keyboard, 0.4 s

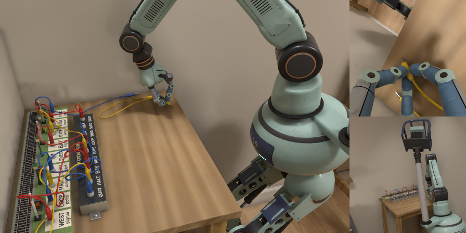R -34 580 982, 36 93 10, -89 37 -26, 6, tips 0 -9 144, 11 5 145, -10 5 145. Base. Camera 612, 0 55 83, 100 0 0

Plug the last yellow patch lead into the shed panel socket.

> d4 r22 w1 k4 j15 x6 thumb 0 -1 1 index -1 -1 0 middle 1 0 0
